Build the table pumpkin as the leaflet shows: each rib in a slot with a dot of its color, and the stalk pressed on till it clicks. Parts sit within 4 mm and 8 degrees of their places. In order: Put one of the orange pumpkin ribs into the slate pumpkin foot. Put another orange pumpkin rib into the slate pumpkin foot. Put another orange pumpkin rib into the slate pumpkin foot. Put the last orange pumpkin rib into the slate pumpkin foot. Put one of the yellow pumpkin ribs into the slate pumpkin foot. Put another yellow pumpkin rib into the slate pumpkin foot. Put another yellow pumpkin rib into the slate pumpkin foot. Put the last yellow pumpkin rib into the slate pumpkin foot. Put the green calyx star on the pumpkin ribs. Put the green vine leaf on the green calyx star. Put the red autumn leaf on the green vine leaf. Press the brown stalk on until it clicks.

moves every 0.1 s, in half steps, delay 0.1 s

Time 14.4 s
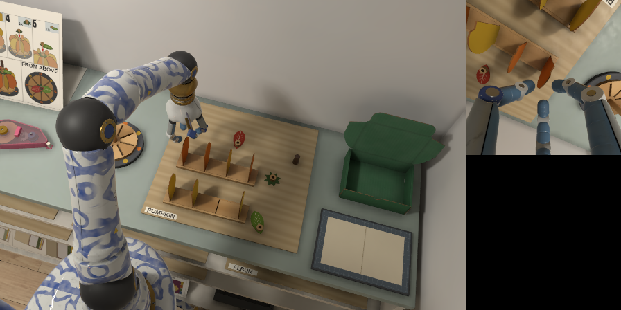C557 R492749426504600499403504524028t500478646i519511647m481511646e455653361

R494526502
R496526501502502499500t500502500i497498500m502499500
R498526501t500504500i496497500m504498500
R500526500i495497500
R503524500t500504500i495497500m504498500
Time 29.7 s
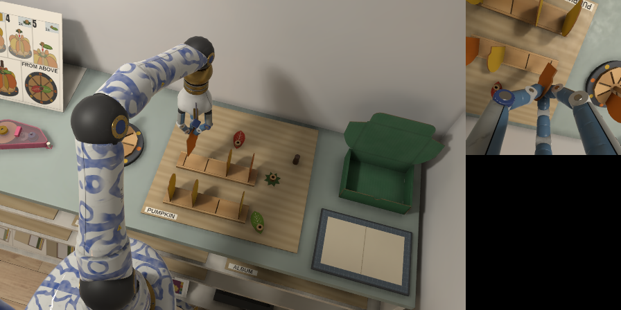C557 R493741426495599487419503559000t500491646i505504645m494504646e458656365

R415484512500594503500
R414496513500596503500
R412506515500594503500e456494483
R412516515500592503500e450496482
R412526518501588502500
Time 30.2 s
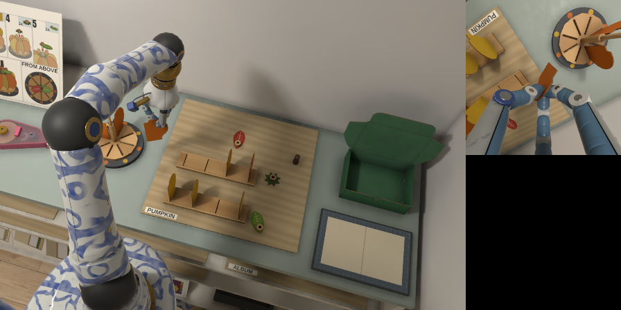C557 R469741430486599498493501600000t500491646i505504645m494504646e447654360

R418534518501566502500
R425538517500540500500
R452536512500516500500
R480530504
R496516501501500502500
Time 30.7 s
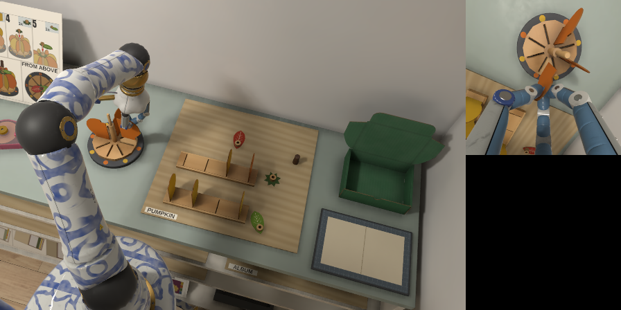C557 R454750434486599503526500596000t500491646i505504645m494504646e439656360

hold
hold
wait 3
R500502500498500501500
R499506498497498503500
R499508498497498505500
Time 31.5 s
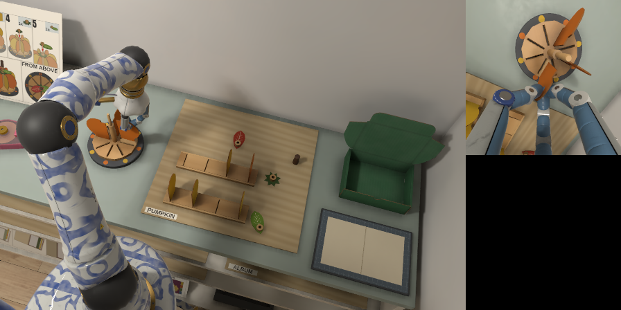C557 R454751434485599503526501597000t500491646i505504645m494504646e439656361

R499508498497498505500
R499508498
R499508498
R502508499
R502510499
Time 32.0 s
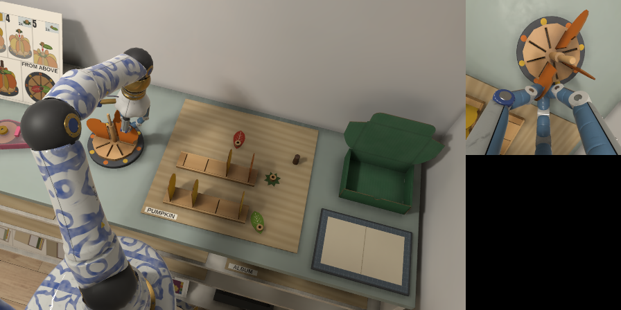C557 R453753433483599501525503597000t500491646i505504645m494504646e440657363

R500510500
R500508500
R500508500
R500510500
R500510500
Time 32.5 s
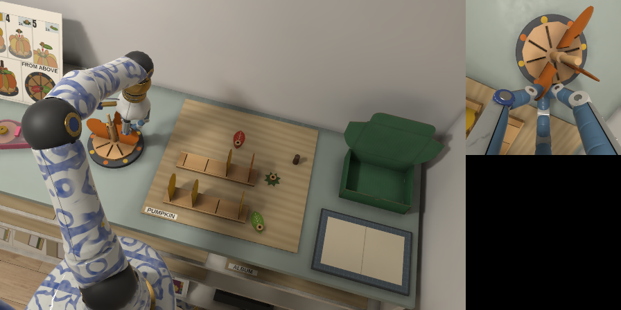C557 R454756433483599501525503597000t500491646i505504645m494504646e439658364

R500508500
R500506500
R500502500
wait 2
Rt500508496i489493494m510494494
Rt500499500i499500500m501500500
Ri501500500m499500500
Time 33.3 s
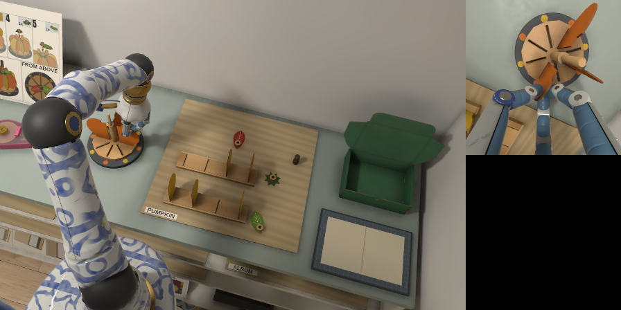C557 R454757433483599501525503597000t500491646i505504646m494504646e439658364

Rt500499500i501501500m499501500
Rt500499499i502501499m498501499
Rt500498499i502501499m498501499
Rt500494500i506503500m494503500
Rt500494501i507503501
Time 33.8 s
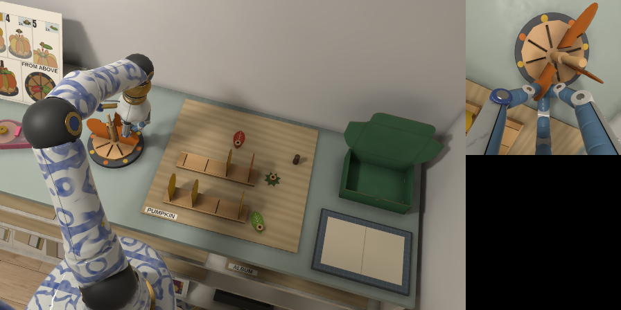C557 R454757433483599501525503597006t500487646i508506645m491505646e439658364

Rt500497501m495503501
hold
hold
hold
R503490500t500497500i503502500m497501500
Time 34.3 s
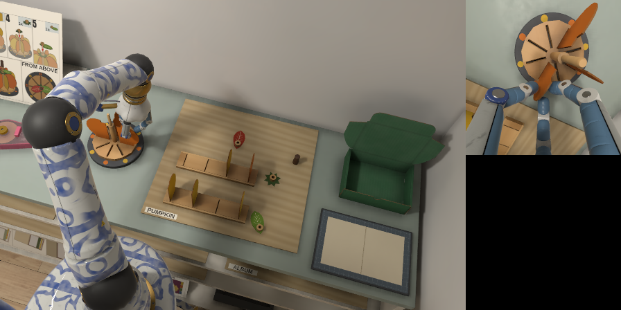C557 R454757433483599501525503597017t500483647i514508646m486509647e439658364

R506476500t500498500i502501500m498501500
R506454500t500495500i504502500m496502500e501490486
R510438499e503486479
R529442494500496500500
R553458488499490498500
